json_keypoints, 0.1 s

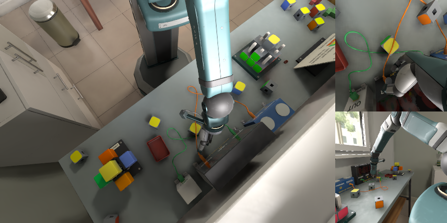R 716 -84 60, 68 -47 -56, -25 57 -78, 14, tips 18 26 106, 17 67 108, 6 44 74. Camera 686 -197 639, -25 7 -97, 34 94 -2
{"arm": {"points": [634.7, -27.7, 127.8, 720.8, -93.7, 73.6, 712.2, -74.2, 47.0], "thumb": [17.7, 26.2, 106.2], "index": [17.3, 67.0, 107.9], "middle": [6.2, 43.6, 74.2]}}

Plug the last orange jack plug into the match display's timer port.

{"arm": {"points": [631.6, -27.5, 155.8, 718.4, -94.9, 103.6, 708.4, -72.2, 72.8], "thumb": [16.7, 20.2, 106.2], "index": [16.3, 73.0, 107.9], "middle": [6.2, 43.7, 74.4]}}
